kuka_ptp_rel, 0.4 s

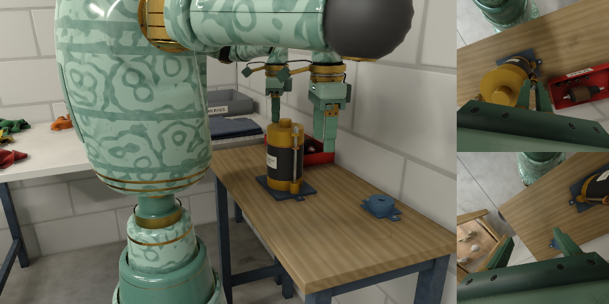R joints 89 67 -93 136 -130 105 56, 326 -263 1010, -1 -1 -100, 34 94 -1, 80. L joints 74 24 -81 113 115 -121 -85, 376 59 978, -1 0 -100, 54 84 0, 12. Torso joints 379. Base. Camera -77 -857 1243, 29 89 -34, 94 -33 -4

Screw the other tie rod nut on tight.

L: PTP_REL {A1 -3.03, A2 -0.35, A3 3.32, A4 0.04, A5 0.51, A6 -4.02, A7 -26.70}
L: GRIP(0.1)
